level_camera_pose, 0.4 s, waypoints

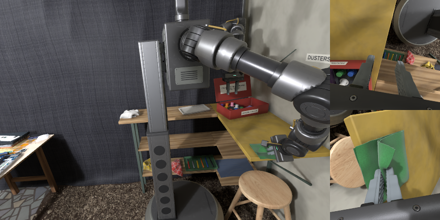R 468 522 697, 2 67 74, 2 -74 67, 7. L 384 302 1004, 0 100 0, -100 0 0, 37. Base. Camera 548, -3 36 93, 100 8 0
R617630424502567574502426567007 L596575501500600500400500500037 B500500500

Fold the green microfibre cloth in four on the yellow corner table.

R617630425502567574502426567012 L596576501502600500400502500037
